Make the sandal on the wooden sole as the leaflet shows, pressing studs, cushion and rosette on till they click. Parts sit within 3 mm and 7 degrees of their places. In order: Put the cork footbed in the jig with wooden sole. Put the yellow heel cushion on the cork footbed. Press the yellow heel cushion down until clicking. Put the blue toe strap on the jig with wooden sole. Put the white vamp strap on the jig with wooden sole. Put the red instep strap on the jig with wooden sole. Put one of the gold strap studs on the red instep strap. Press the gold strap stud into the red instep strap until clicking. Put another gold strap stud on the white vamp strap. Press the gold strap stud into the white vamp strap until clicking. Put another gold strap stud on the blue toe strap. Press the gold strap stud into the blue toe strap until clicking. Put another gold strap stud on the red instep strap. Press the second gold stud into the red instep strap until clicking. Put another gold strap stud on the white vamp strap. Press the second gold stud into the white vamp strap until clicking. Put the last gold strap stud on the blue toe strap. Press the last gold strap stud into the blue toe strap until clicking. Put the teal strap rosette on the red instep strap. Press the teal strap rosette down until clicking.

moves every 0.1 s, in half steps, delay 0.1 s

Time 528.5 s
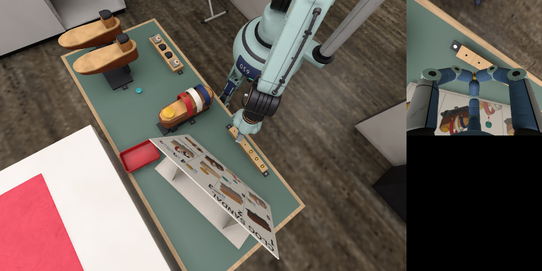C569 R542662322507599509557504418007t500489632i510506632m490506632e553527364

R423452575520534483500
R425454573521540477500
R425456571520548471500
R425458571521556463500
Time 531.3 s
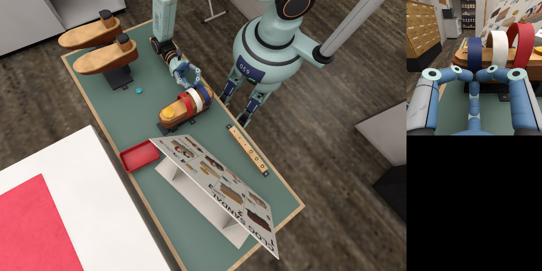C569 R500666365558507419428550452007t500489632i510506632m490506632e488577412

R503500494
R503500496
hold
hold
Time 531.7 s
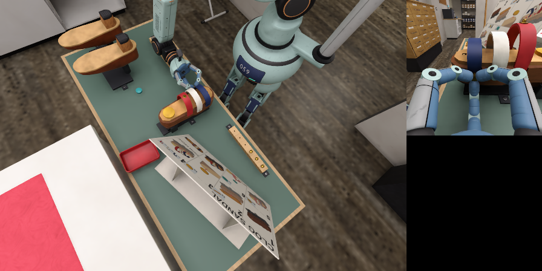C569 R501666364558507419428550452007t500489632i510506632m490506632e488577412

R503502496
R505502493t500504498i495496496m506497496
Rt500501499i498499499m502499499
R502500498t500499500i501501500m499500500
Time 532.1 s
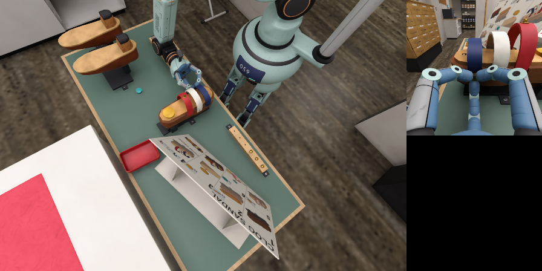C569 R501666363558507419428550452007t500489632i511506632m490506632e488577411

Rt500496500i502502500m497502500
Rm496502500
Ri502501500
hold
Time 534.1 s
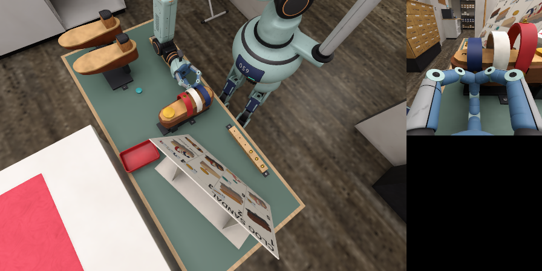C569 R501666364558507419427549452000t500494629i506505629m492505630e488577411

hold
Rt500504499
hold
hold
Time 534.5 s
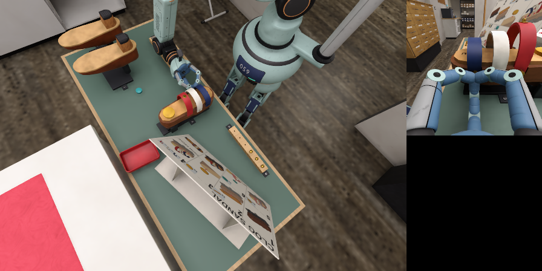C569 R501666364558507419427550453000t500494631i506504631m493504632e488577412

R509500489
hold
R505500491
R505500493t500503499i495497498
R503500496
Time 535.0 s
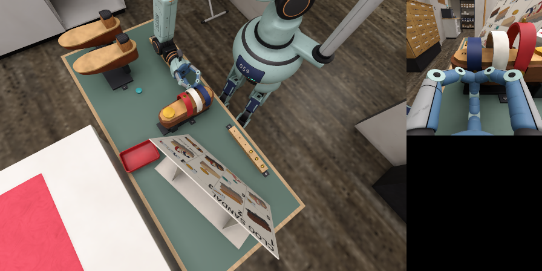C569 R501666364558507419427550453000t500494632i506504632m493504632e488577412

R504500497
R502500498i496498497m505497496
R502500500t500502498
R499498506t500503498i495497497m506497496
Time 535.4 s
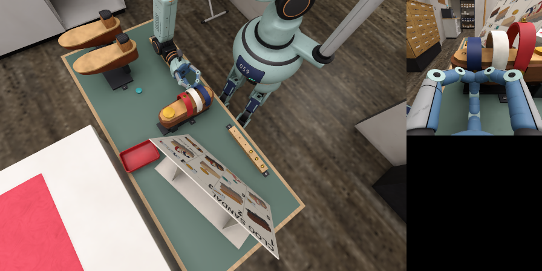C569 R501666364558507419427550453000t500494632i506504632m493504633e488577412

R492494517t500504498i494496497
R487494524t500505497i493496496m507496495
R487494524t500506496i492495495m508496494
R492496517t500507496i492495494m509495494
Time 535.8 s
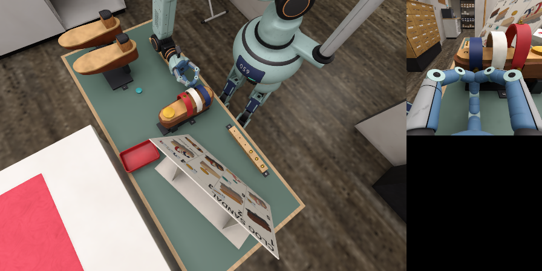C569 R498665369558507419427550453000t500494632i505504632m493504633e488577415

R497496506i491494494m509495493
Rt500506496i493495495m507496494
Rt500502499i497498499m503498498
Ri497498498
R502486502501496504500t500500499i499499499m502499498
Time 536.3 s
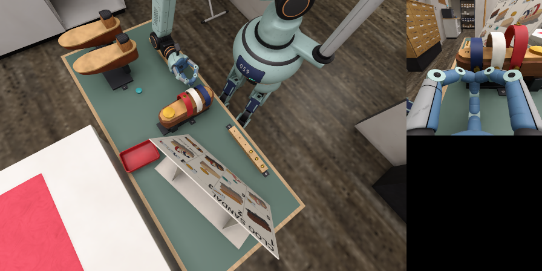C569 R498664370558507419427550453000t500494633i506504633m493504633e488576416

R507462505503486508500t500495499i504502499m498502498
R506430503508472515500t500489500i509505500m493504499
R502402498515456522500t500488500i510506500m491505500
R506396487516446530500t500492500m493504501
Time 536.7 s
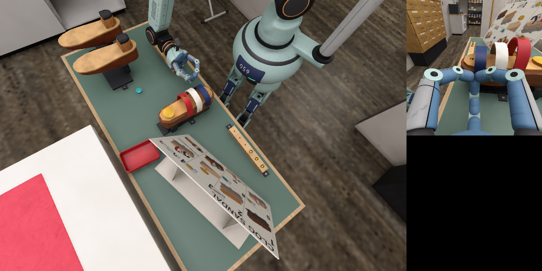C569 R499653371568516429431546444011t500486633i511507632m489507632e494560411

R519410473512442533500
R534434455509442535500i501500500
R552460435503442536500
R566478421497442537500t500501500
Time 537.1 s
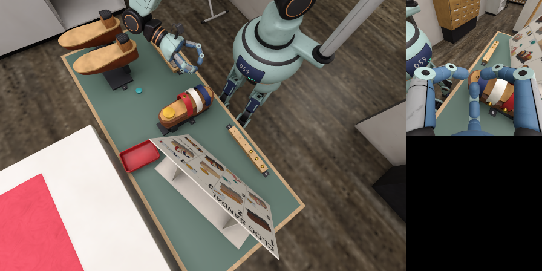C569 R505637364584542465449536422023t500481632i516510632m484509633e509541395

R575490411495442539500
R581496409493442539500
R581496411493444539500
R581498411491444540500
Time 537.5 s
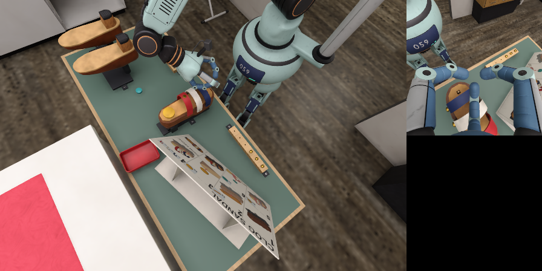C569 R522635345575566500480522404022t500482632i516510632m484510633e528531378

R581502411491444540500
R577514413489444538500
R572528422482444535500
R567544429478444531500
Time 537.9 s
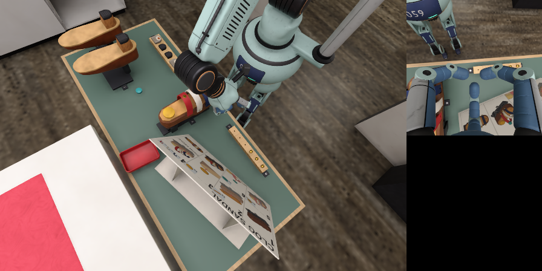C569 R538638326547585521518514403022t500482632i516510632m484510633e547527368

R560560436474444530500
R557576440469442528500
R553586445467440525500
R550588449467442523500
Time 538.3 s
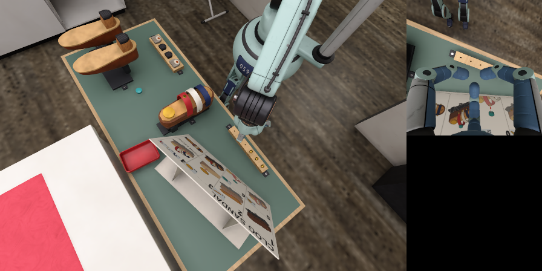C569 R551653312518597517557504418022t500482632i516510632m484510633e558530359

R544586454469448522500
R534576465476462517500
R518560482487480508500
R505540495494492503500
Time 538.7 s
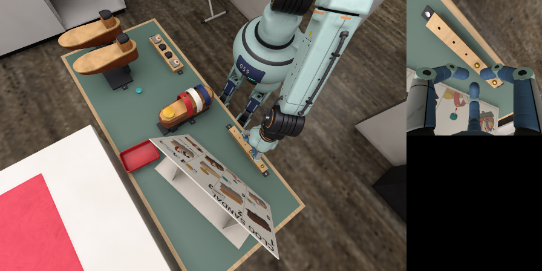C569 R559670303500600502581500442022t500482632i516510632m484510633e564536350

R498516500
hold
hold
hold
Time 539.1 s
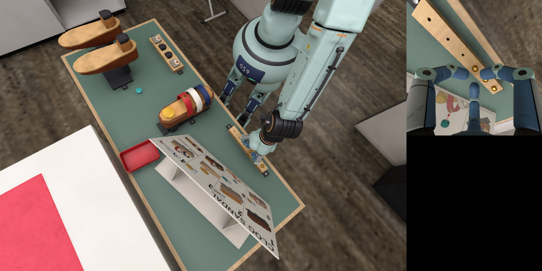C569 R559674302500600500582500443022t500482632i516510632m484510633e564537349

R502518500
R502536500
R502536500
R500524500
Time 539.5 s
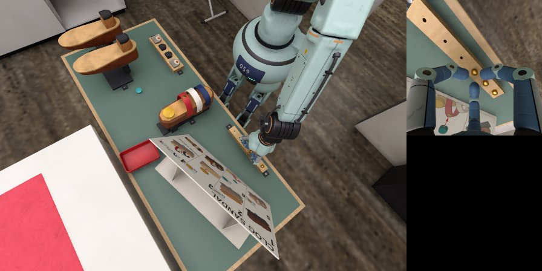C569 R560679302500600500582500443022t500482632i516510632m484510633e564541346

R500512500
hold
hold
Rt500505500i496497500m505497499
hold
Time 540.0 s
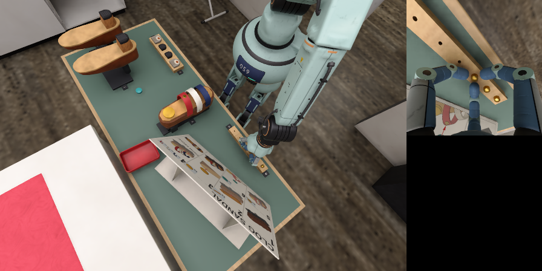C569 R560681302500600500582500443021t500482632i516510632m484510633e564542345

Ri496497500m504497500
Rt500504500i496498500m504497500
R500502500t500504500i496498500m504498500
Rt500502500i496498500m501500500
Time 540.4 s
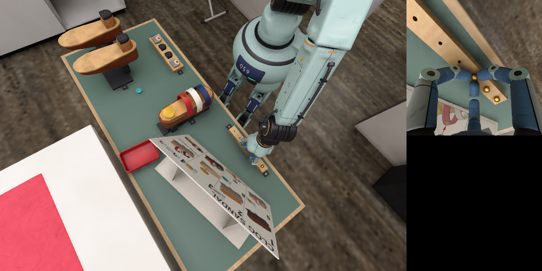C569 R560681302500600500582500443010t500488633i512506633m489506633e564542345

Rt500501499i497498498m503498498
Rt500503497i494497495m506496495
Rt500506496i491495493m509495493
Rt500503498i495497496m506497496
Rt500503498
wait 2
R500494500
